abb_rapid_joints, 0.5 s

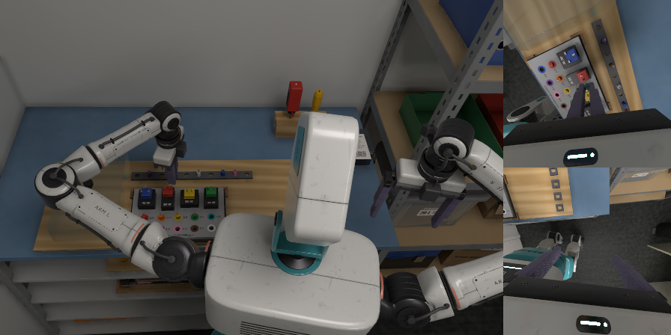R joints 153 57 -98 119 -36 112 -110, 240 -240 1213, 0 0 -100, 0 -100 0, 128. L joints 118 73 -111 113 99 -93 -53, 397 364 986, 1 1 -100, 100 -3 1, 11. Torso joints 358. Base. Camera -352 70 2030, 62 5 -78, 16 -98 7
T_ROB_R: MoveAbsJ [153.2,57.4,-97.7,118.6,-36.1,111.8,-110.0], vmax, fine, tool0;
T_ROB_R: g_MoveTo 128.0;
T_ROB_L: MoveAbsJ [118.1,73.3,-110.6,113.0,99.0,-92.8,-53.2], vmax, fine, tool0;
T_ROB_L: g_MoveTo 11.2;
Set_torso [357.7];
Set_base [0.0,0.0,0.0];

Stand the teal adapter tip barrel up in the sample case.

T_ROB_L: MoveAbsJ [116.2,63.7,-110.9,127.8,100.6,-85.3,-30.1], vmax, fine, tool0;
T_ROB_L: g_MoveTo 0.3;
Set_base [-0.2,0.0,0.0];
